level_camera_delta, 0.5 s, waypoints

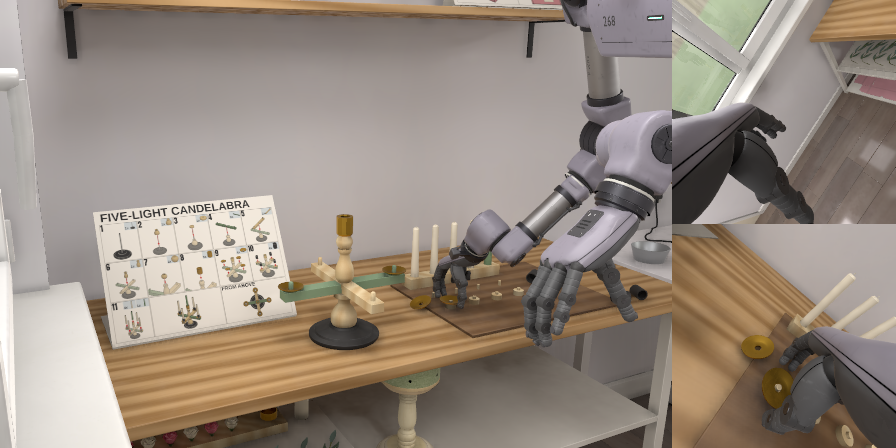R 281 585 1501, 0 100 0, -44 0 90, 66, tips 15 6 124, 24 87 125, 5 87 125, -11 40 66, -27 38 59. L 295 315 731, 17 97 -14, 98 -16 13, 96, tips 15 12 123, 26 -105 124, 5 -106 125, -16 -106 122, -40 -102 103. Base. Camera 618, 0 26 97, 100 0 0

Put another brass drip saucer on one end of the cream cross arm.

R500500500500500500481t500510500i499489500m500489500r500500500l500500500 L500500500 B500500500
